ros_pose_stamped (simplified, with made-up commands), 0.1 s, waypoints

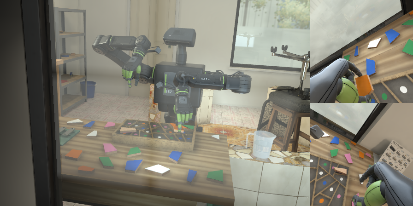R 405 -172 243, 0 0 -100, 96 -27 0, 22, tips 15 21 125, 15 72 126, 7 43 74, -10 41 66, -22 39 59. L 544 91 103, 1 0 -100, -95 -32 -1, 31, tips 15 -15 124, 15 -78 125, 6 -44 65, -10 -41 58, -21 -40 53. Base. Camera 1759 273 559, -93 -23 -28, -25 97 5
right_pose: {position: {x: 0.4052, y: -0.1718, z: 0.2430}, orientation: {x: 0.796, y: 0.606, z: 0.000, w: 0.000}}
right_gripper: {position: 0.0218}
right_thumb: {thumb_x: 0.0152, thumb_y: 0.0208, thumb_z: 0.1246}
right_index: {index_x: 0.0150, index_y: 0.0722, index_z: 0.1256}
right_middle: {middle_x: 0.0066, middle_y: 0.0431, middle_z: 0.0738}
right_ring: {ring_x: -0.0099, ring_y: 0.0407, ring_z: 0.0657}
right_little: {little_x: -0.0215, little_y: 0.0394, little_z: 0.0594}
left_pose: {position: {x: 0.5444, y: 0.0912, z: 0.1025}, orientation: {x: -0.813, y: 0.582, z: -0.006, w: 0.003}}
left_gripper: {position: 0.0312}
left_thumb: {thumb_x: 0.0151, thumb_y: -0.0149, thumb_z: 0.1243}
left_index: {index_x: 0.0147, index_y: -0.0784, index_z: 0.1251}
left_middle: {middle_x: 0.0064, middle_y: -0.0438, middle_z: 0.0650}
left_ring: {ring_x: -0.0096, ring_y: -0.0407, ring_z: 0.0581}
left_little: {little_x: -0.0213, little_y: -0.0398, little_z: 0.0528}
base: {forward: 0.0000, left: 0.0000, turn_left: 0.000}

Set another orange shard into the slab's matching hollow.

right_pose: {position: {x: 0.4051, y: -0.1713, z: 0.2427}, orientation: {x: 0.798, y: 0.603, z: -0.001, w: 0.000}}
right_gripper: {position: 0.0208}
right_thumb: {thumb_x: 0.0153, thumb_y: 0.0207, thumb_z: 0.1246}
right_index: {index_x: 0.0153, index_y: 0.0721, index_z: 0.1256}
right_middle: {middle_x: 0.0066, middle_y: 0.0431, middle_z: 0.0739}
right_ring: {ring_x: -0.0099, ring_y: 0.0407, ring_z: 0.0650}
right_little: {little_x: -0.0210, little_y: 0.0395, little_z: 0.0586}
left_pose: {position: {x: 0.4719, y: 0.0519, z: 0.0925}, orientation: {x: -0.853, y: 0.522, z: -0.001, w: 0.001}}
left_gripper: {position: 0.0163}
left_thumb: {thumb_x: 0.0152, thumb_y: -0.0277, thumb_z: 0.1223}
left_index: {index_x: 0.0158, index_y: -0.0669, index_z: 0.1235}
left_middle: {middle_x: 0.0064, middle_y: -0.0448, middle_z: 0.0625}
left_ring: {ring_x: -0.0097, ring_y: -0.0416, ring_z: 0.0566}
left_little: {little_x: -0.0209, little_y: -0.0397, little_z: 0.0526}
base: {forward: -0.0001, left: 0.0002, turn_left: 0.001}
